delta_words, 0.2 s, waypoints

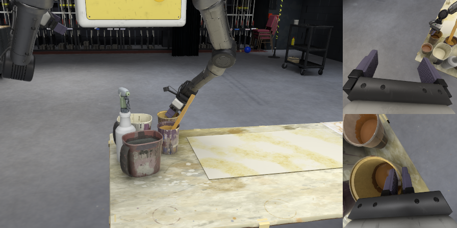R -1 554 1460, -57 82 6, 24 9 97, 14. L -501 100 1379, 59 50 63, 52 36 -77, 94. Base. Camera 665, 1 35 94, 100 -2 0

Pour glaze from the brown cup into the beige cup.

R up 2 tipaway 0 close 12 L right 0 B500500500
